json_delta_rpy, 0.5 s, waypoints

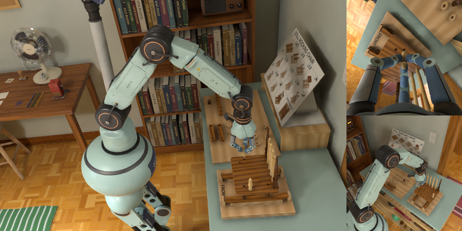R 496 -93 190, 1 1 -100, 98 18 1, 9, tips 0 -13 146, 10 6 146, -11 6 146. Base. Camera 379 -1042 1165, -11 77 -63, 99 2 -15

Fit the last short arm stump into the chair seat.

{"arm": {"position": {"x": 2.1, "y": 1.0, "z": -13.3}, "rotation": {"roll": -1.1, "pitch": 1.3, "yaw": 0.0}, "grip": 0.00, "thumb": {"thumb_x": 0.0, "thumb_y": 11.9, "thumb_z": -6.0}, "index": {"index_x": -14.7, "index_y": -8.3, "index_z": -9.7}, "middle": {"middle_x": 14.5, "middle_y": -7.7, "middle_z": -8.5}}, "base": {"forward": -0.2, "left": 0.3, "turn_left": 0.0}}
